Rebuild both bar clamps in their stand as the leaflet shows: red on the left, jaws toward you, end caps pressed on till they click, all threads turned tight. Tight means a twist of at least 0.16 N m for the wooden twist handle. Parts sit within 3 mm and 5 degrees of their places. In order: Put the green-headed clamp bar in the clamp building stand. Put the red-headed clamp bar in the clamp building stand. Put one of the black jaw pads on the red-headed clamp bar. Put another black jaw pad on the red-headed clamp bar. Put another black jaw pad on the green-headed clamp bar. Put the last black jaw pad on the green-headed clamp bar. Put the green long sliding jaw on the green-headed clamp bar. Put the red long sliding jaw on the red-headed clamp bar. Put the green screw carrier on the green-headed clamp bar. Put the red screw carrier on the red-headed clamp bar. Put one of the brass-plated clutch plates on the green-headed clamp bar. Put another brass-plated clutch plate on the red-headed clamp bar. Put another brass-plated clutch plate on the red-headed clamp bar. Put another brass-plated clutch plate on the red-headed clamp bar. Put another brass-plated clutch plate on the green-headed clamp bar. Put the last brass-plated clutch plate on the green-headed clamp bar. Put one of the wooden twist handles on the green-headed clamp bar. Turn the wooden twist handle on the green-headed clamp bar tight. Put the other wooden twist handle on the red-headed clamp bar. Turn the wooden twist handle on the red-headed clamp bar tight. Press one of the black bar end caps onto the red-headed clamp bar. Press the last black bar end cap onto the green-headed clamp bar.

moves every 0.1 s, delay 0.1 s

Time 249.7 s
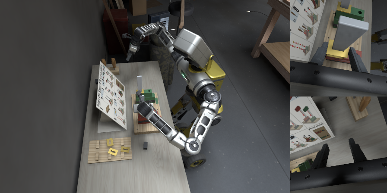C548 R469713541458591502505500600049e527687598 L495733440493572569599500510051e555719365

L500513500
L500506500
hold
L500501500500500500500
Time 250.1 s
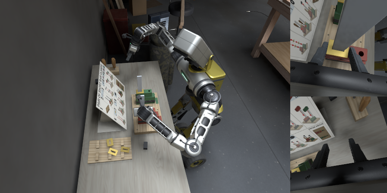C548 R469713541458591502505500600049e527687598 L495739440493572569600500510051e557722365

hold
L500501500500500500510
L500501500500500500508
L500499499
L500493496
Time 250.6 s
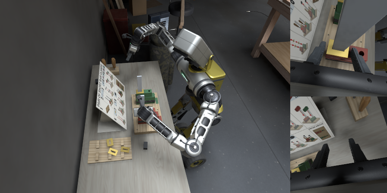C548 R469713541458591502505500600049e527687598 L495739440493572569600500510059e557722365

L501485491
L502477486
L502476481499498500500
L500495480496490500500
